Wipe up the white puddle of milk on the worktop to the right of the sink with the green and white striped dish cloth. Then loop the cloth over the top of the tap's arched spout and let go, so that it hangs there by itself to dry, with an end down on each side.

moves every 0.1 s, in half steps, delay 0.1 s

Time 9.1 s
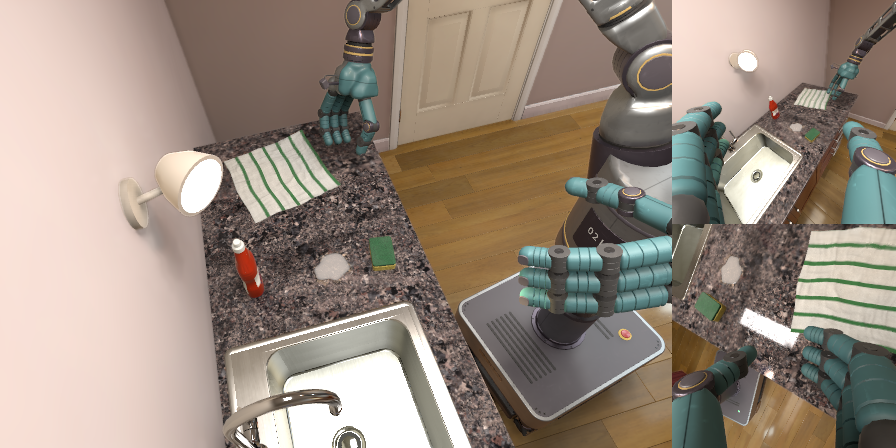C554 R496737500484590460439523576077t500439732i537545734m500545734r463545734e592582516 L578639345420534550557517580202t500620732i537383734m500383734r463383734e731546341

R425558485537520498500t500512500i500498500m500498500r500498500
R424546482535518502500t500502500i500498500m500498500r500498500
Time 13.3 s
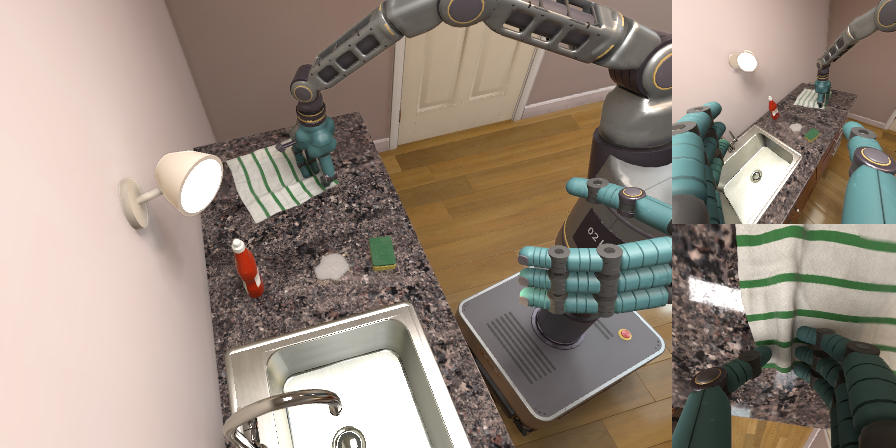C554 R474766496500600500453500588038t500464731i537533734m500531734r463530734e562613476 L578639345420534550558517580202t500620732i537383734m500383734r463383734e732546341

Rt500503501i500497501m500496501r500496501
Rt500503501i500497501m500496501r500496501
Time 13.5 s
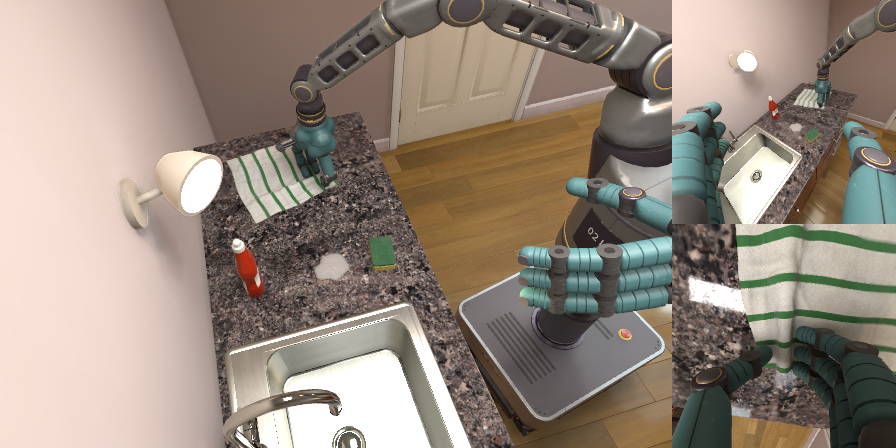C554 R474766496500600500453500588034t500466731i537531734m500529734r463528734e562613476 L578639345420534550558517580202t500620732i537383734m500383734r463383734e732546341

Rt500504500i500496500m500495500r500495500
Rt500505500i500495500m500494499r500494499
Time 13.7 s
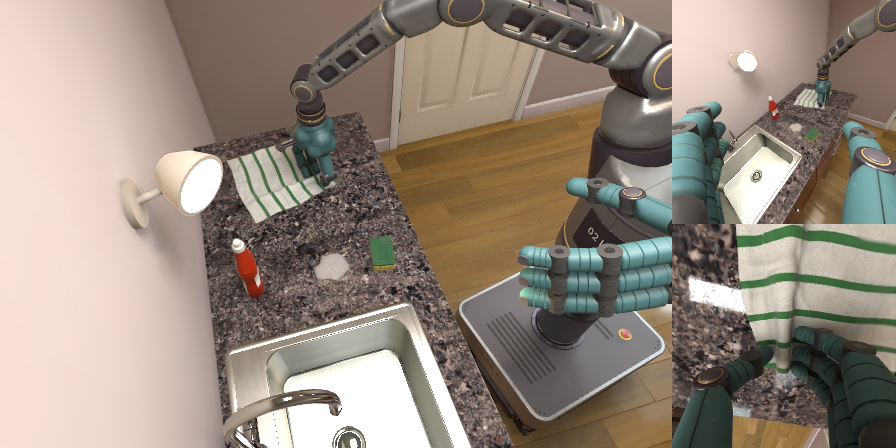C554 R474766496500600500453500588032t500467732i537530735m500527735r463526735e562613476 L578639345420534550558517580202t500620732i537383734m500383734r463383734e732546341

Rt500505500i500495500m500494500r500494500
Ri500495500m500494500r500495500
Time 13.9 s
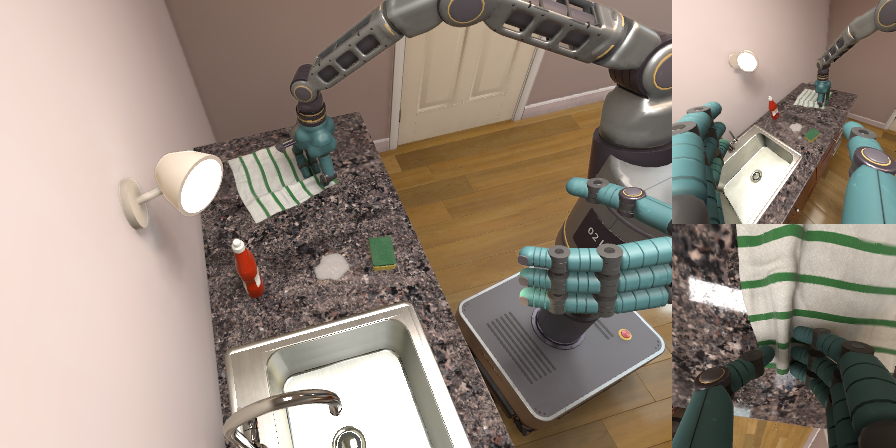C554 R474766496500600500453500588025t500470732i537527734m500523735r463522734e562613476 L578639344420534550558517580202t500620732i537383734m500383734r463383734e732546341

Rt500504500i500495500m500495500r500495500
Rt500504500i500495500m500494500r500494500
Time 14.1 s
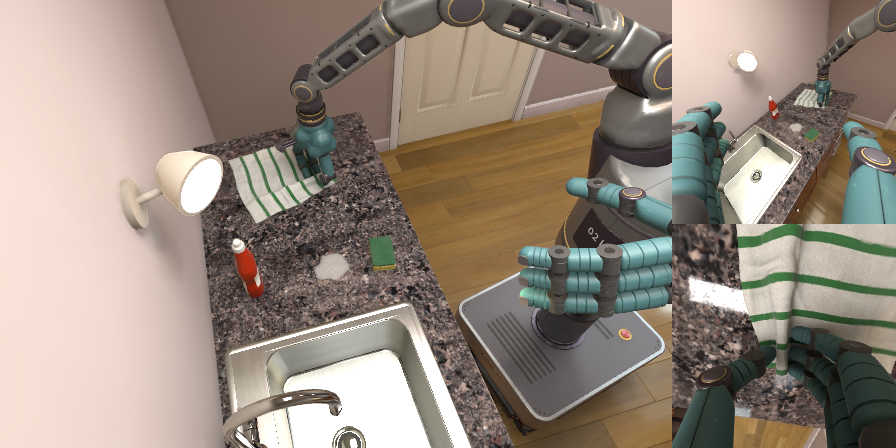C554 R474766496500600500453500588019t500472732i537524734m500520735r463519735e562613476 L578639344420534550558517580202t500620732i537383734m500383734r463383734e732546341

Rt500504500i500495500m500494500r500495500
Rt500504500i500495500m500495500r500495500
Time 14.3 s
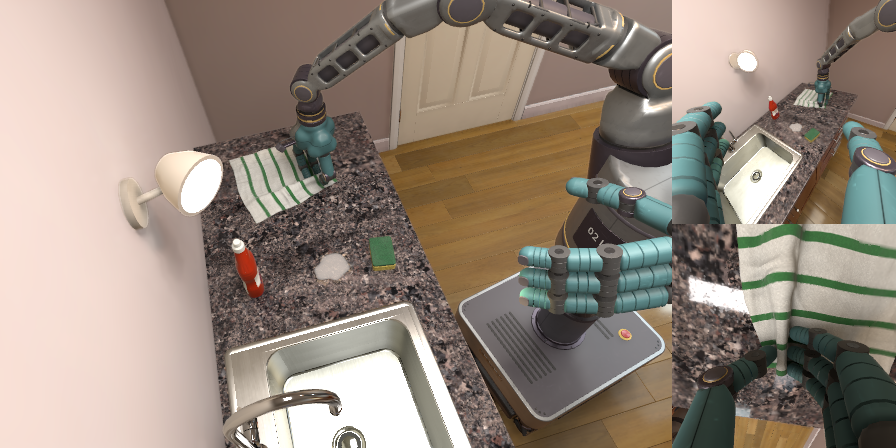C554 R474766496500600500453500588014t500474732i537521734m500516735r463516735e562613476 L578639344420534550558517580202t500620732i537383734m500383734r463383734e732546341

Rt500504500i500495500m500494500r500494500
Rt500504500i500495500m500494500r500495500
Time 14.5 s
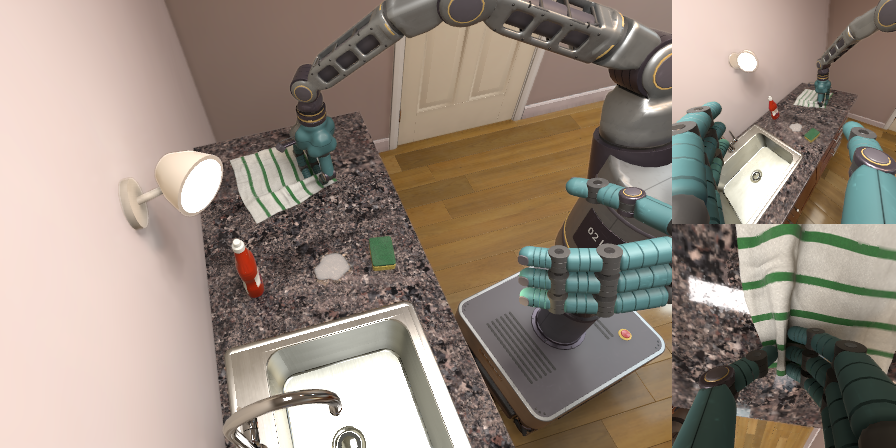C554 R474766496500600500453500588009t500476732i537518735m500513735r463513735e562613476 L578639345420534550558517580202t500620732i537383734m500383734r463383734e732546341

Rt500504500i500495500m500494500r500495500
Rt500504501i500495500m500494500r500495500
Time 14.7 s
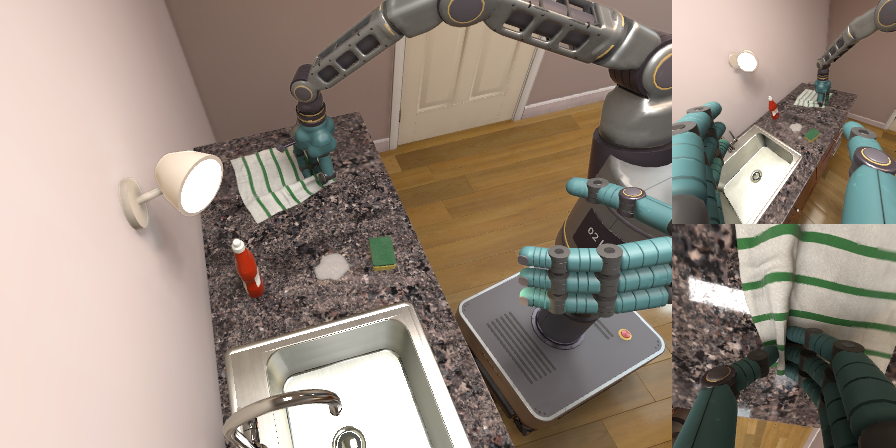C554 R474766496500600500453500588004t500478731i537516735m500511735r463510735e562613476 L578639345420534550558517580202t500620732i537383734m500383734r463383734e732546341

Rt500504501i500495500
Rt500505500i500495500
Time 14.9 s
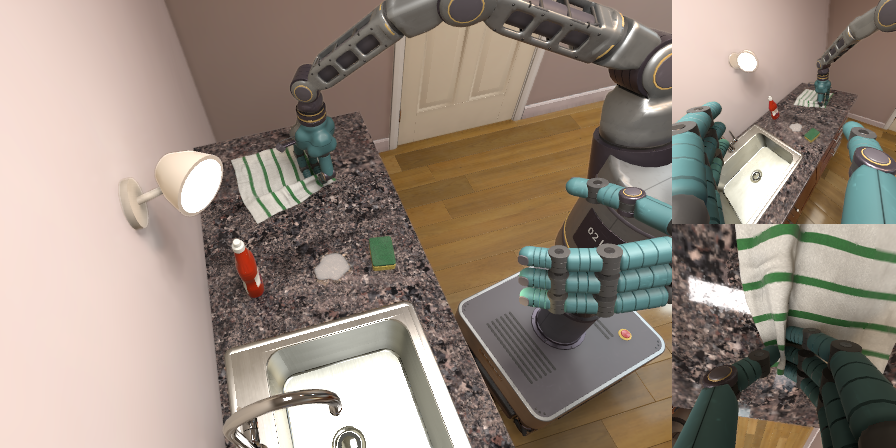C554 R474765496500600500453500588000t500480732i537512735m500508736r463507735e562613476 L578639345420534550558517580202t500620732i537383734m500383734r463383734e732546341

Rt500500499i500495500m500498499
Ri500495500
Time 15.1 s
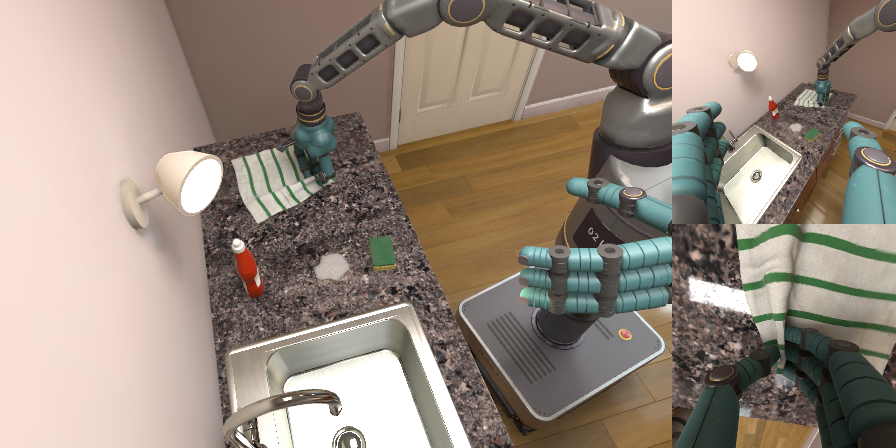C554 R474765496500600500453500588000t500480733i537509735m500509736r463505735e562613476 L578639344420534550558517580202t500620732i537383734m500383734r463383734e732546341

Rt500505498i500500499m500495498r500498499
Rt500508498i500500499m500494498r500497499
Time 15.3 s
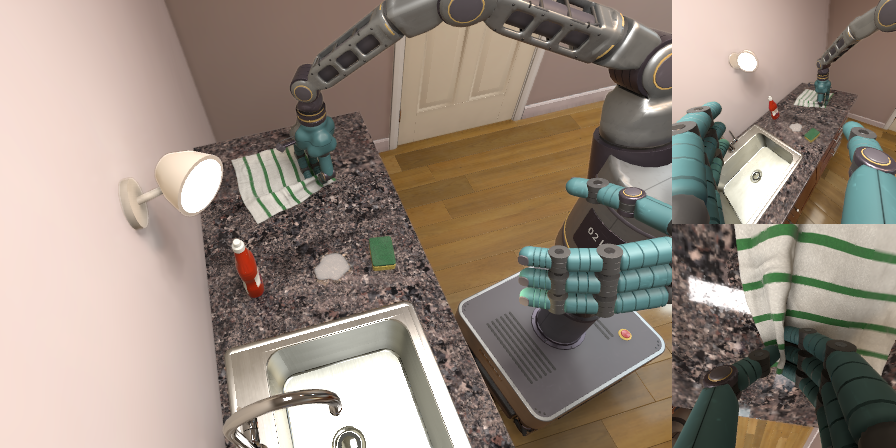C554 R474765496500600500453500588000t500479732i537507735m500508736r463505735e562613476 L578639344420534550558517580202t500620732i537383734m500383734r463383734e731546341

hold
hold
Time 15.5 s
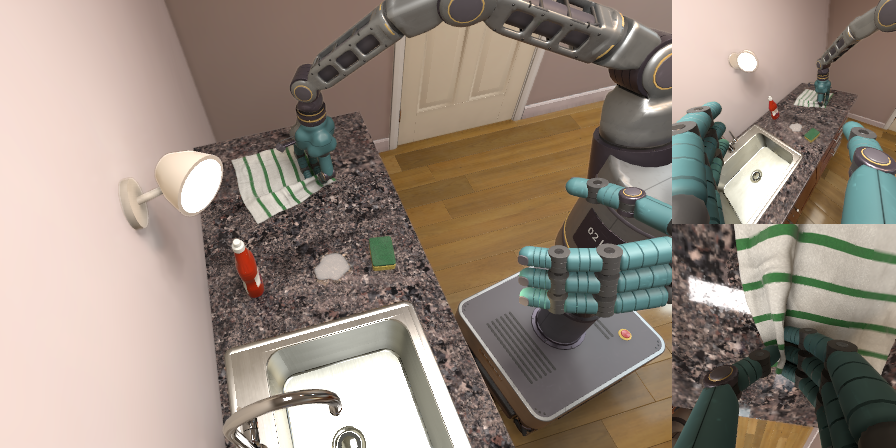C554 R474765496500600500453500588000t500480732i537507734m500508736r463504734e562613476 L578639345420534550558517580202t500620732i537383734m500383734r463383734e731546341

hold
R504490500
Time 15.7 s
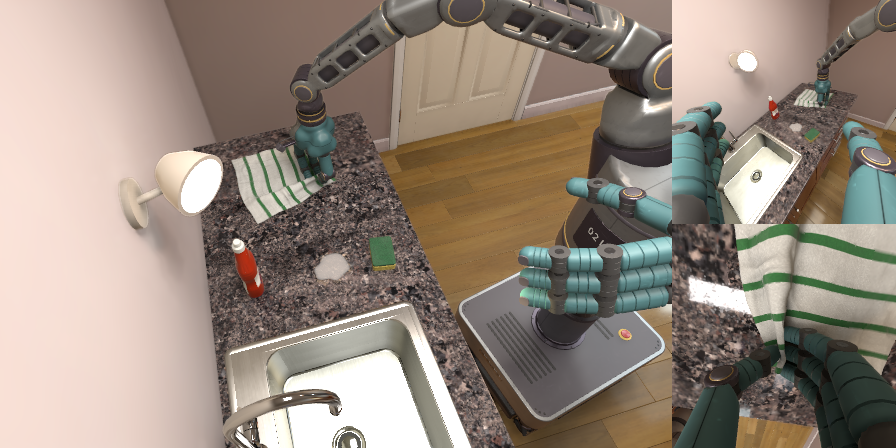C554 R474765496500600500453500588000t500481732i537507734m500508736r463503734e562613476 L578639344420534550558517580202t500620732i537383734m500383734r463383734e732546341

R503478499
R501462498499500502500
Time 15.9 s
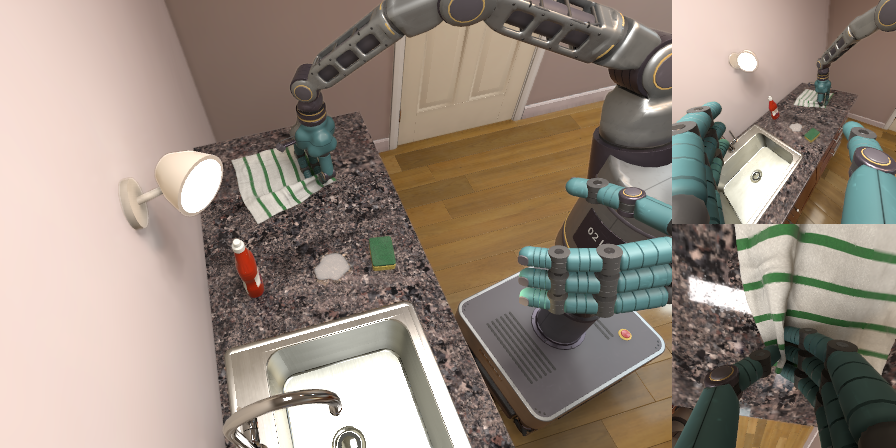C554 R474765496500600500453500588000t500481733i537507734m500509736r463503734e562613476 L578639345420534550558517580202t500620732i537383734m500383734r463383734e732546341

R500448496498500504500
R498434490496500507500
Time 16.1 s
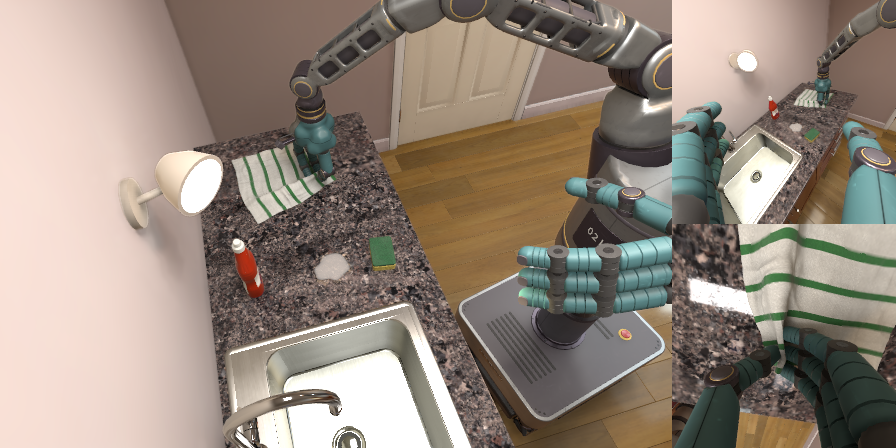C554 R474762496500600500453500588000t500481733i537507734m500509736r463503734e563611476 L578639345420534550558517580202t500620732i537383734m500383734r463383734e732546341

R493422483495502511500
R487410473491502513500
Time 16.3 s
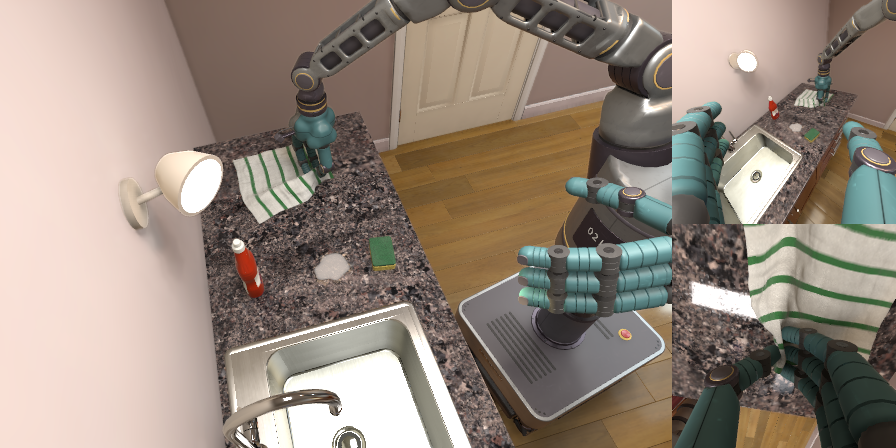C554 R473757495497600499453499588000t500481733i537507734m500509736r463503734e565606476 L578639345420534550558517580202t500620732i537383734m500383734r463383734e732546341

R482400469489502517500
R481394466488500519500
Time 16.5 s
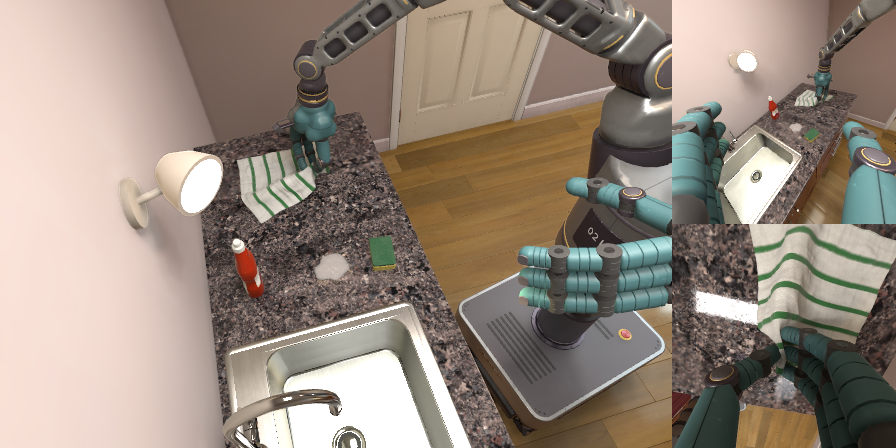C554 R471746492491599496454500589000t500481733i537507734m500509736r463502734e569599477 L578639345420534550558517580202t500620732i537383734m500383734r463383734e732546341

R479394465488500519500
R478396462489502517500
